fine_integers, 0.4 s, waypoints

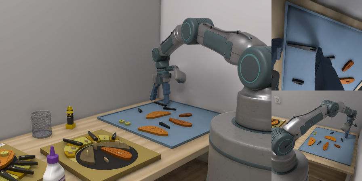R 732 -124 32, -18 -4 -98, -96 -23 18, 89. Base. Camera -566 756 472, 86 -46 -24, -47 -88 0
73238,-12395,3225,23552,-18525,-1781,8862,0,0,0

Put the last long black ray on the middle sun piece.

73321,-12428,2490,23598,-18483,-1726,8862,5,-12,0
